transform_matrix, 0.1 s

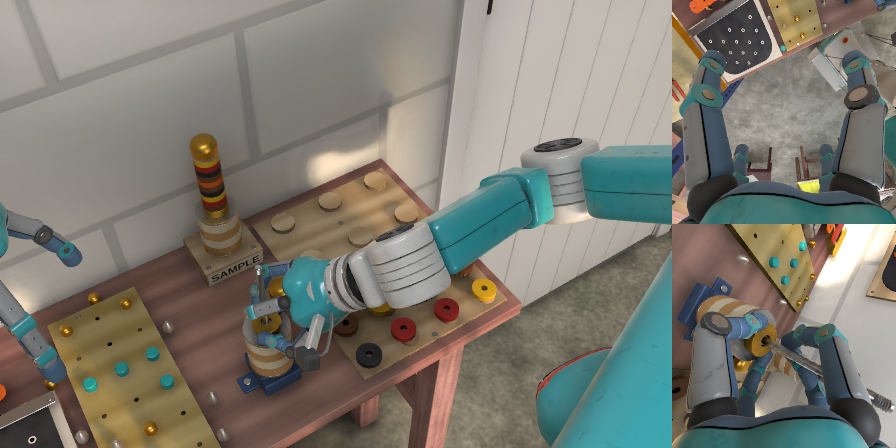R 495 7 116, 72 34 -61, 69 -44 57, 22, tips 0 -30 121, 6 0 113, 0 6 113, -27 0 124. L 509 250 373, 0 0 -100, 0 -100 0, 126, tips 0 73 123, 73 0 123, 0 -73 123, -73 0 123. Camera 109 336 819, 42 -52 -74, -79 -61 -2
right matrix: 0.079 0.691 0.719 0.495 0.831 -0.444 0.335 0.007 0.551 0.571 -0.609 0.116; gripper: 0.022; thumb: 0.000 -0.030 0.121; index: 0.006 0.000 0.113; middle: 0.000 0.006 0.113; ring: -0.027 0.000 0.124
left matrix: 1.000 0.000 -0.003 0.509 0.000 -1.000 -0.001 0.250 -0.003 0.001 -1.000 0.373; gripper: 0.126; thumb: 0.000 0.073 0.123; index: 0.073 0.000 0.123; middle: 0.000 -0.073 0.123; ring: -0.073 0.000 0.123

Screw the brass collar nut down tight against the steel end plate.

right matrix: 0.138 0.663 0.736 0.492 0.819 -0.494 0.292 0.005 0.557 0.562 -0.611 0.115; gripper: 0.007; thumb: 0.000 0.002 0.104; index: -0.008 0.000 0.102; middle: 0.000 -0.008 0.102; ring: 0.013 -0.001 0.093
left matrix: 1.000 0.000 -0.002 0.507 0.000 -1.000 0.000 0.249 -0.002 0.000 -1.000 0.374
